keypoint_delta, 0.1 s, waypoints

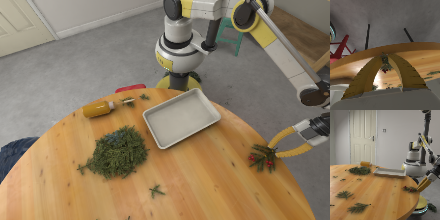R 422 639 162, -51 83 -24, 43 0 -90, 19. Camera 649, -4 87 50, 100 4 0

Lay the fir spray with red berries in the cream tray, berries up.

R500500500501500496497500504
